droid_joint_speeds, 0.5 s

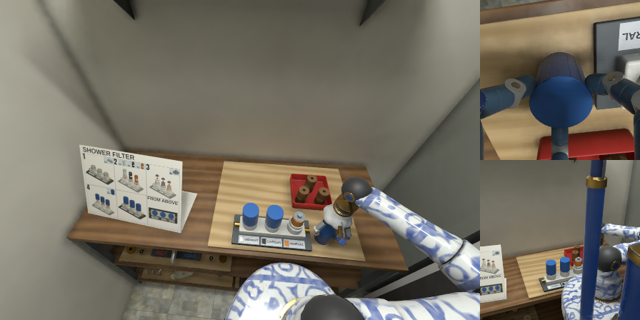R joints 86 90 87 130 -92 87 -8, 378 -133 83, 0 1 -100, 62 79 1, 52, tips 0 -33 146, 30 17 146, -30 17 146. Torso joints 552. Base. Head 5 47. Camera 20 157 816, 68 5 -73, 8 -100 0

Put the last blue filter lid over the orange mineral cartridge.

[-0.03, -0.19, 0.37, -0.02, 0.38, 0.16, -0.09, 0.75, 0.000, 0.005, -0.001, -0.005, -0.001, -0.002, 0.005, -0.003, -0.003, -0.002, 0.000, 0.000, 0.000, 0.00, 0.00]
